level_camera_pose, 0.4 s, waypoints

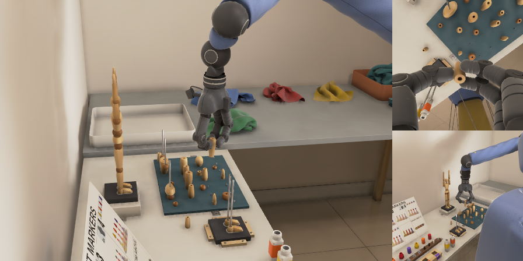R 52 515 1116, -1 100 2, 57 -1 82, 7, tips 0 -16 158, 15 13 160, -15 14 160. Camera 709, 1 39 92, 100 -2 0
R513629529499600502557499582007t500500500i500500500m500500500

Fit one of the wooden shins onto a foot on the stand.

R524626501500600501563499577000t500504498i500497498m500495498
